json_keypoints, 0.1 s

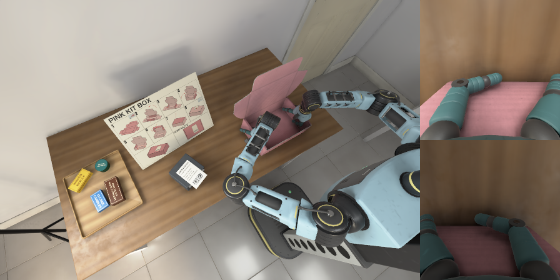R 449 -138 9, 2 -18 -98, -100 -2 -1, 62, tips 19 -92 115, 19 -14 115, -19 -9 116, -19 -93 114. L 448 141 6, 1 6 -100, 100 1 1, 69, tips 20 95 112, 19 10 117, -19 10 115, -19 93 114. Base. Camera 225 535 898, 36 -21 -91, -48 -88 1
{"right": {"points": [447.3, -116.5, 127.0, 490.0, -137.0, 9.5, 408.3, -138.3, 8.4], "thumb": [18.5, -92.0, 115.1], "index": [18.6, -14.1, 115.5], "middle": [-18.6, -8.9, 116.1], "ring": [-18.6, -93.2, 113.9]}, "left": {"points": [447.5, 133.1, 125.9, 493.0, 141.5, 6.5, 403.7, 140.2, 5.8], "thumb": [20.4, 95.4, 111.9], "index": [18.6, 9.9, 117.0], "middle": [-18.6, 10.3, 115.4], "ring": [-18.6, 93.2, 114.3]}, "base": [0.0, 0.0, 0.000]}

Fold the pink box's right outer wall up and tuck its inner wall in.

{"right": {"points": [448.2, -119.2, 114.8, 489.2, -139.9, -3.3, 407.6, -141.0, -3.3], "thumb": [18.5, -91.8, 115.2], "index": [18.6, -14.2, 116.3], "middle": [-18.6, -8.7, 115.3], "ring": [-18.6, -94.9, 111.5]}, "left": {"points": [447.7, 132.2, 119.3, 491.9, 141.2, -0.5, 402.6, 140.1, -0.2], "thumb": [20.5, 95.4, 111.8], "index": [18.6, 10.0, 117.0], "middle": [-18.6, 11.1, 115.3], "ring": [-18.6, 93.5, 114.0]}, "base": [0.1, 0.0, 0.000]}
